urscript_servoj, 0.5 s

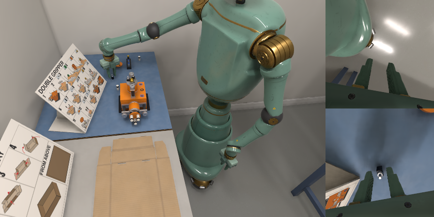R joints 55 33 -38 43 80 -98 -76, 558 -428 832, 1 1 -100, -97 -24 -1, 28. L joints -13 19 -35 51 18 -30 36, 74 282 483, 0 0 -100, 2 100 0, 30. Torso joints 376. Base. Camera 729 688 1638, -31 -63 -71, -91 41 3
servoj([0.9585, 0.5745, -0.6631, 0.7524, 1.3884, -1.7160, -1.3293]) # right
rq_move(191) # right
servoj([-0.2183, 0.3284, -0.6066, 0.8872, 0.3151, -0.5271, 0.6312]) # left
rq_move(187) # left
set_torso([0.376])
set_base([0.000, 0.000, 0.0000])

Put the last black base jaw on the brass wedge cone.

servoj([0.9575, 0.5682, -0.6654, 0.7347, 1.3772, -1.6954, -1.3446]) # right
set_base([0.000, 0.000, -0.0001])
